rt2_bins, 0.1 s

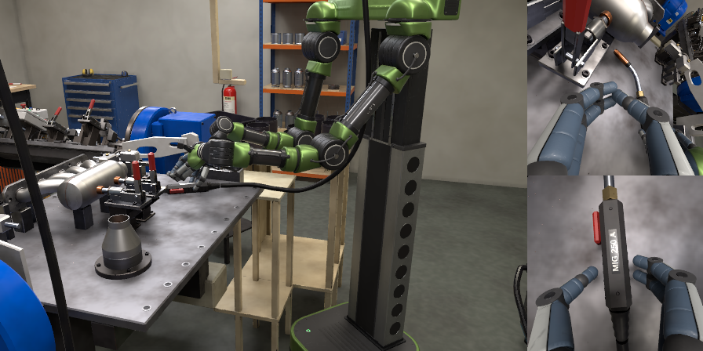R 619 -235 30, 48 -14 -86, -27 -96 0, 49, tips 0 -33 145, 12 33 146, -12 33 146. L 742 -95 136, 55 -59 -59, -43 -81 40, 0, tips 0 4 144, 12 -6 146, -12 -4 146. Camera 1154 1287 617, -45 -83 -33, -88 48 0

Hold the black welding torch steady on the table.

0 128 128 128 128 128 128 186 128 120 131 128 134 130 128 134 130 126 121 122 124 139 134 255 128 128 128 128 128 128 128 128 128
